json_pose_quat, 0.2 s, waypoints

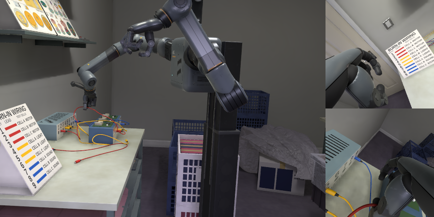R 540 -483 964, 12 -4 -99, -29 -96 1, 26, tips 18 17 107, 26 74 109, 6 44 75, -13 40 67. L 393 440 1298, 20 -2 -98, -97 11 -20, 10, tips 18 -28 107, 26 -65 109, 6 -44 75, -13 -40 67. Base. Camera 550 1567 1307, -22 -96 -16, -98 22 4
{"right": {"position": [0.540, -0.483, 0.964], "rotation": [0.013, 0.987, -0.145, 0.062], "gripper": 0.026, "thumb": [0.018, 0.017, 0.107], "index": [0.026, 0.074, 0.109], "middle": [0.006, 0.044, 0.075], "ring": [-0.013, 0.040, 0.067]}, "left": {"position": [0.393, 0.440, 1.298], "rotation": [0.066, -0.662, 0.742, -0.075], "gripper": 0.010, "thumb": [0.018, -0.028, 0.107], "index": [0.026, -0.065, 0.109], "middle": [0.006, -0.044, 0.075], "ring": [-0.013, -0.040, 0.067]}, "base": [0.000, 0.000, 0.000]}

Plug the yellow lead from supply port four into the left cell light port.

{"right": {"position": [0.526, -0.463, 0.991], "rotation": [0.013, 0.983, -0.169, 0.076], "gripper": 0.016, "thumb": [0.017, 0.026, 0.107], "index": [0.025, 0.069, 0.109], "middle": [0.006, 0.043, 0.074]}, "left": {"thumb": [0.017, -0.028, 0.107], "index": [0.025, -0.065, 0.108], "middle": [0.006, -0.044, 0.074], "ring": [-0.013, -0.040, 0.066]}}
